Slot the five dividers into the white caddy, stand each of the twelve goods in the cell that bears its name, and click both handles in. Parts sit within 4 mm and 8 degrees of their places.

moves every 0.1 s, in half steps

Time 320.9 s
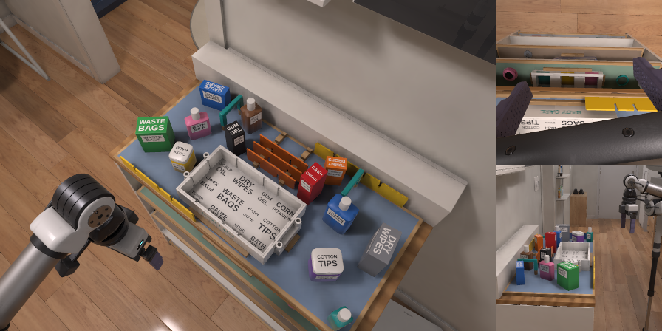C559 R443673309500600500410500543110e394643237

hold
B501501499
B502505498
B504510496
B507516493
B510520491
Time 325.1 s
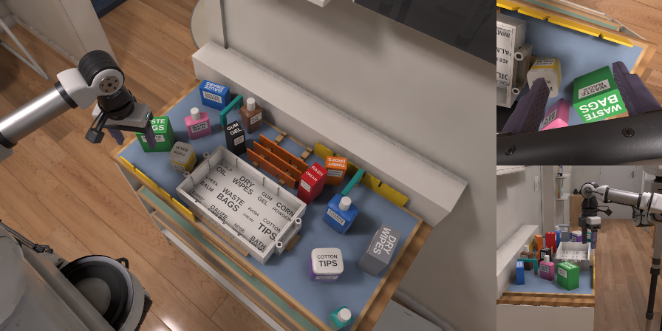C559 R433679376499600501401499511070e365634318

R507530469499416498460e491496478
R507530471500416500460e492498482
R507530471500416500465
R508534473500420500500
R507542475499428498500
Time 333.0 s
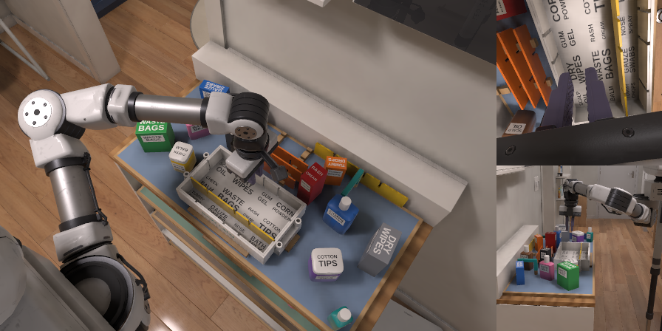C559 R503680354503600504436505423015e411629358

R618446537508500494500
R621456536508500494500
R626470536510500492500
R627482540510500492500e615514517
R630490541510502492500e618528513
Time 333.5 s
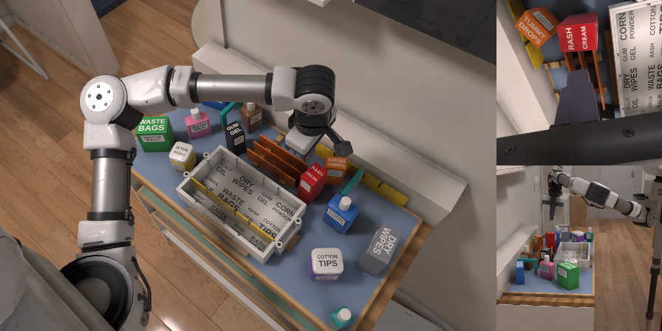C559 R537669363509599510437514424000e439625362

R630498541508500494500e619526504
R627508540510500494500
R617530535510500494500
R602556531508500492500
R570588523
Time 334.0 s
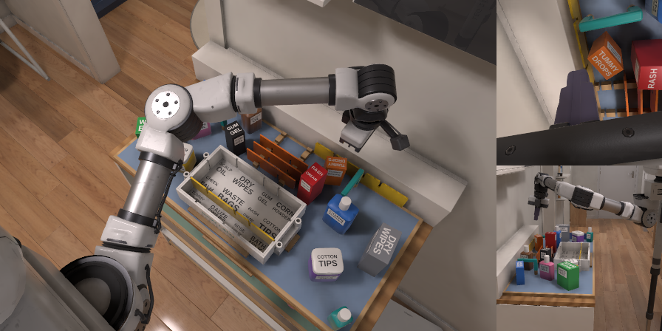C559 R566676371514598516438521425000e466632361

R539612514503500497500
R513616505
R504604500
R500576500
R498552501
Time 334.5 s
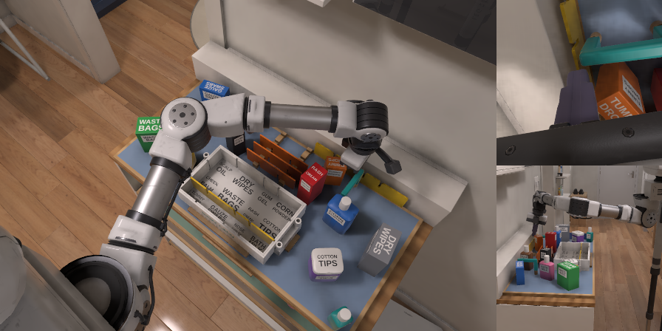C559 R569700373514597517438522425000e470643363

R498524501
hold
hold
R502508499
R503514501
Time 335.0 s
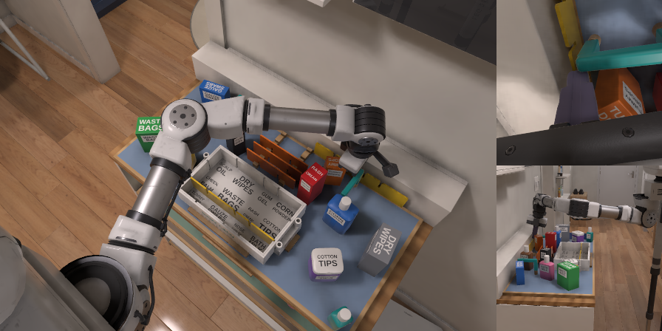C559 R569703373515597517438522425000e469645364

R503518501
R502516504
R501512502
R501506502
R500502500502502499500
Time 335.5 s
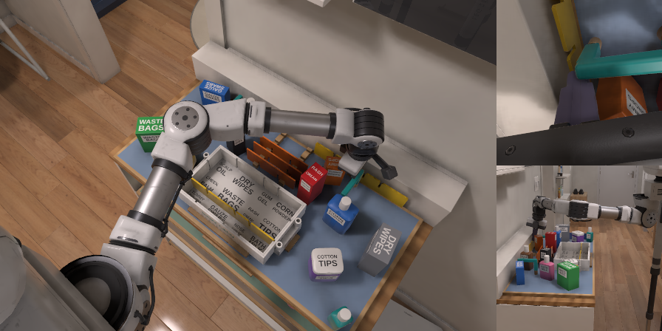C559 R569705373515597517438522425000e470647364

R499500498
R496500495500500500500
R496502495
R496500495
R497500497
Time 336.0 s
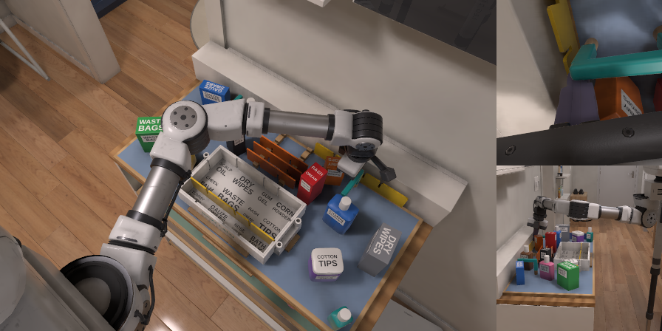C559 R568706372515597517438523425000e469647364

R498496496
R499492498498500501510
R499484498493500505500
R500478500490500508500
R501482497492500508500
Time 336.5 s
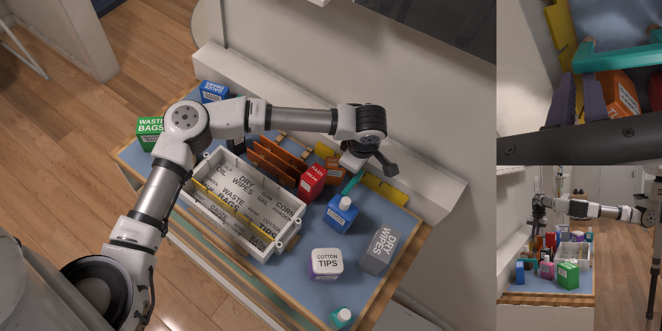C559 R568702372511598513437517424010e470646363

hold
R500500500498500501500
hold
hold
R500500500
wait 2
R501482502500500500490
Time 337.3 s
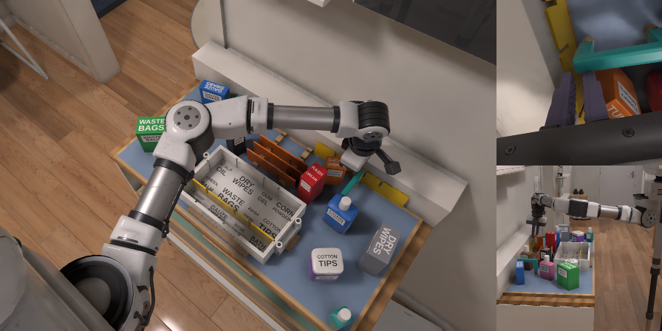C559 R568702372511599512437516424010e471645363

R501464502502500499500
R501444502504500498500
R501442502505500496500
R502464504505500496500
R500496504507500495500
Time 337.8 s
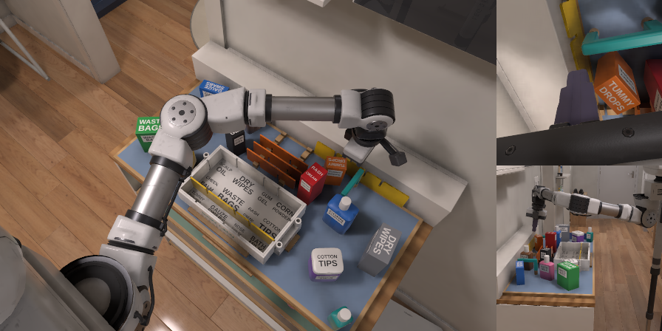C559 R568691372513598515437519425000e470640362

R502534504505500496500
R501556502503500497500
R501556502
R502540499
R500520500
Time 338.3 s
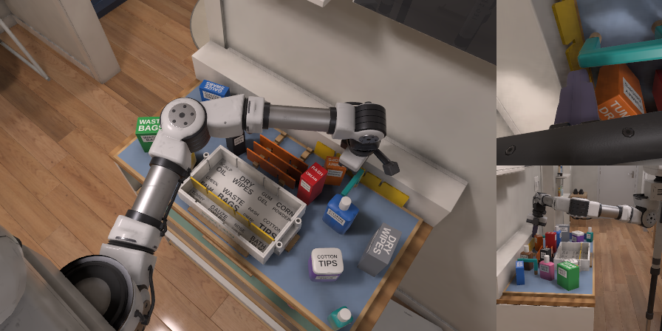C559 R569701373515597517438523425000e469644363

hold
R500500500
hold
hold
R501506502
R501512502
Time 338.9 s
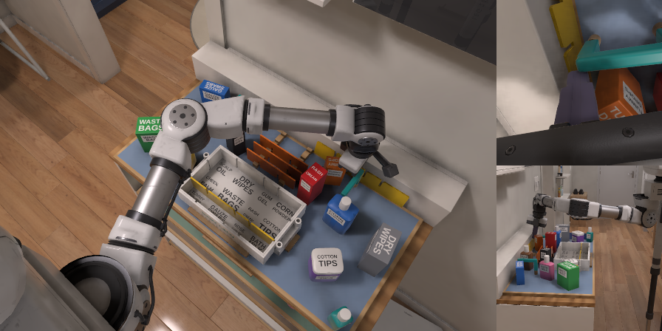C559 R569702373515597517438523425000e469645364

R503518503
R503516503
R503512501
R500506500
R497502499
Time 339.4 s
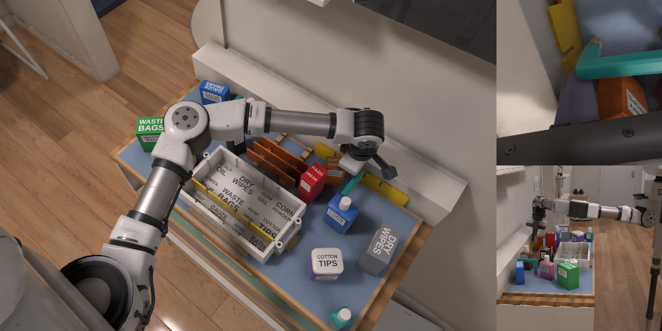C559 R569706373515597517437523425000e470647364

R497500497
R495500493
R494500492
R492502490
R492502492
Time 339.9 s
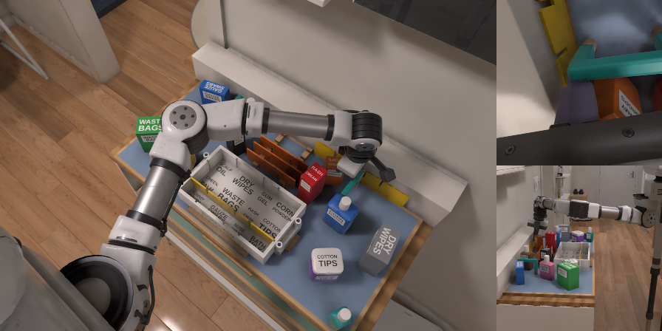C559 R568706372515597517438523425000e469646364

R496498495
R499492498500500500510
R503482503495500504500
R507476506489500509500
R506480504
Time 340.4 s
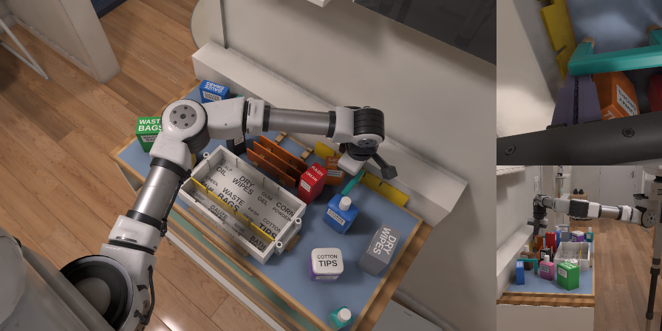C559 R568703372512598514437519425009e470645363

R503492501495500504500
hold
hold
hold
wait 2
R500482500502500499490
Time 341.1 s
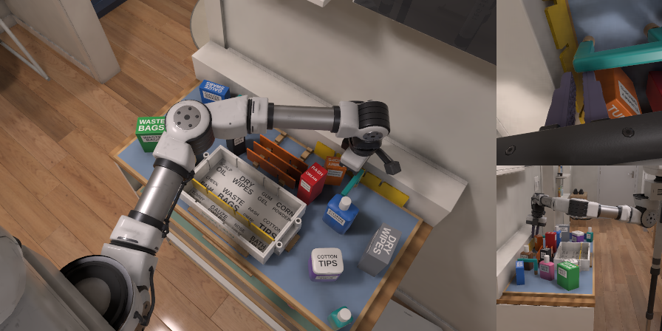C559 R568702372510599512437516424010e471645363

R500462500
R501442502
R502440504503500497500
R502462504507500495500
R502496504507500495500
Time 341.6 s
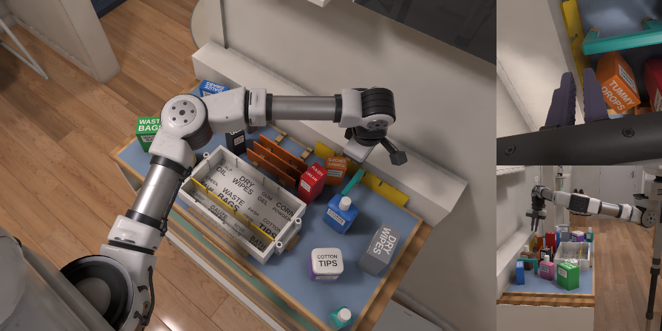C559 R568691372513598515437519425010e471639362

R502536504505500496500
R502558504503500497500
R500558500
R502540499
R500520500
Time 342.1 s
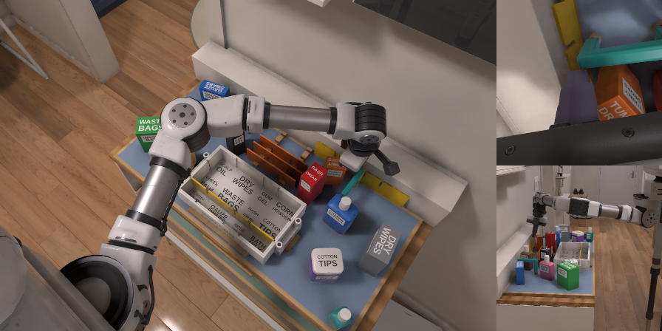C559 R569701373515597517437522425000e469644363

R500506500
hold
hold
R500500500
R500502500
R501506502
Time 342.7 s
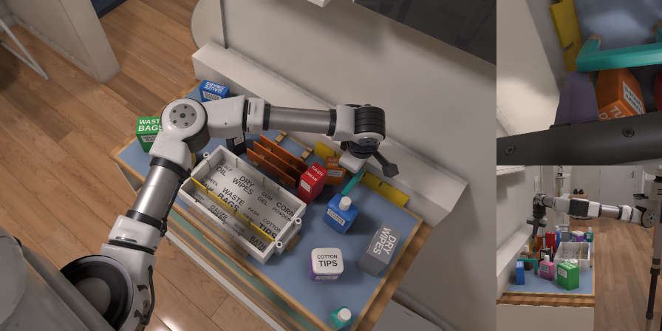C559 R569702373515597517437523425000e469644363

R501512502
R503516503
R503518503
R503514501
R500508500
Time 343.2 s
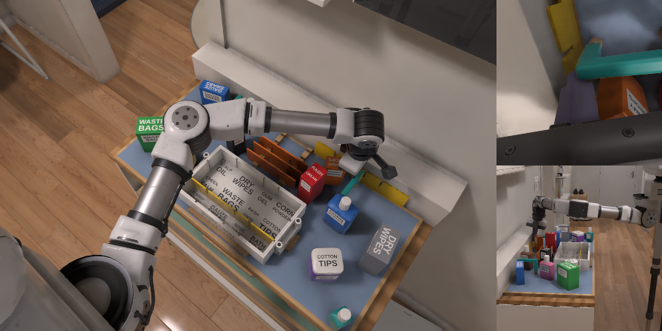C559 R569706373515597517438523425000e470646364

R497502499
R496500495
R493500494
R494500492
R492502492
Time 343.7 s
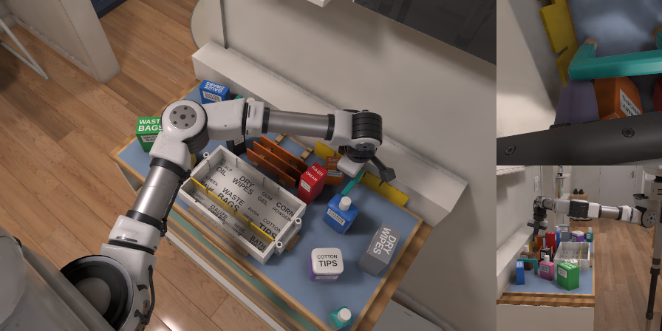C559 R568706372515597517438523425000e469646364

R494502492
R496498495
R499492498500500500510
R503482503495500504500
R505476507489500509500
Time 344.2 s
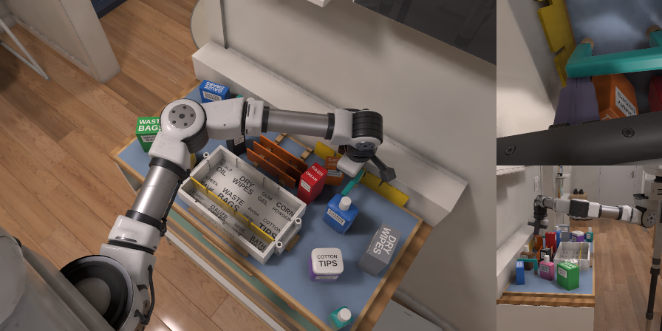C559 R568704371514598516437522425000e469645364

R506480504
hold
R500498500
hold
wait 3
R500476500500500500490
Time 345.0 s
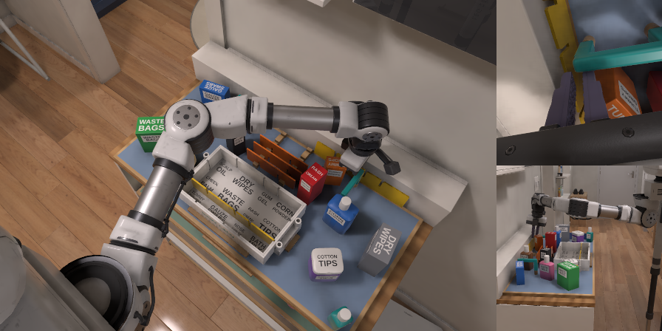C559 R568702372511599512437516424010e471645363

R501450502
R502424504503498497500
R502422506507498495500
R502450506507500495500
R504492505507500495500
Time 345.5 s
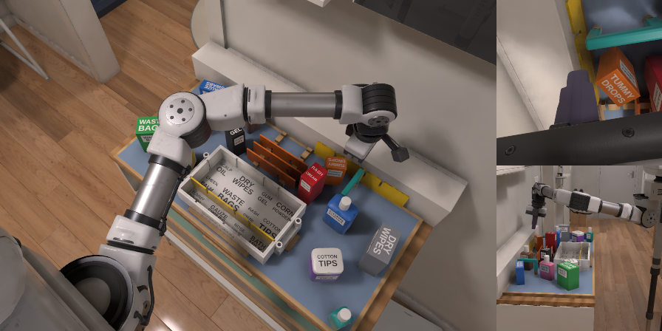C559 R569687373514598516438521425000e470637362

R502544504
R501576502
R500578500
R502556499
R501528497
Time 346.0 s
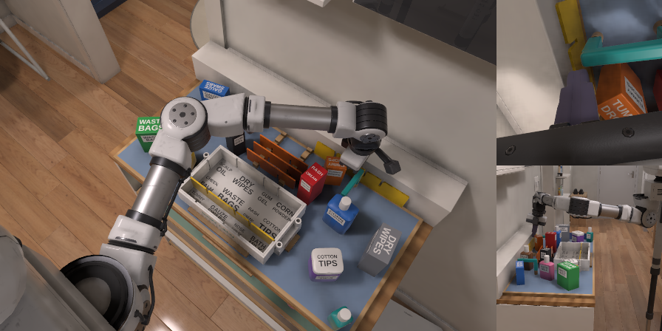C559 R569701373515597517438523425000e470643363

hold
hold
hold
R501506502
R502512504
R502516504e501514502
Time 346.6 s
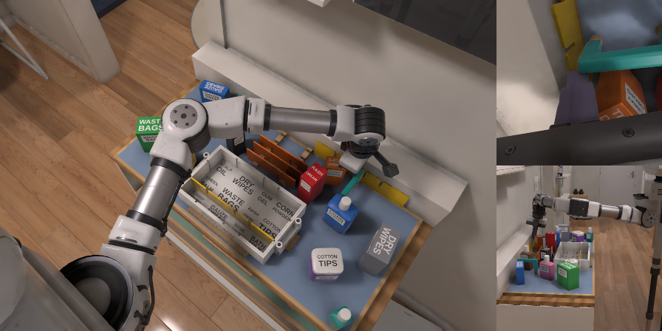C559 R569703373515597517438523425000e470645363

R502516504e501514502
R501512502e501512502
hold
R499502498
R496502495
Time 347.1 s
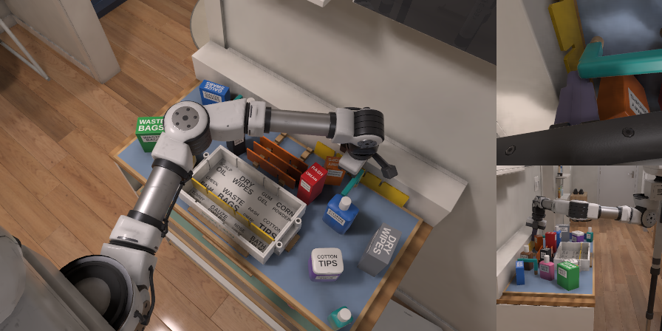C559 R569706374515597517438523425000e470647364

R495502493
R494500492
R492500492
R492502492
R496498495
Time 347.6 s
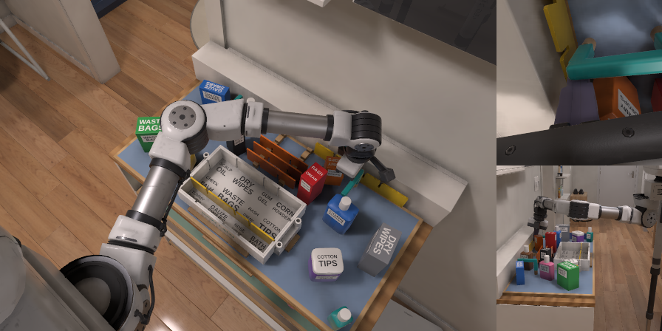C559 R568706372515597517438523425000e468647364

R499494498498500501510
R503482501493502505500
R503474503490502508500
R503480503492500508500
R503492501
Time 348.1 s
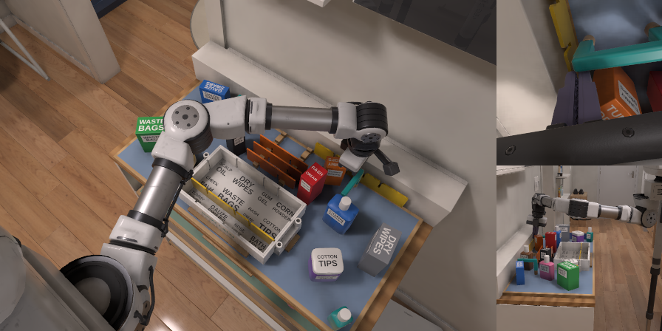C559 R568702372511598513437517425002e471645363

R501500502498500501500
R500500500
hold
hold
hold
R500484500500500500490
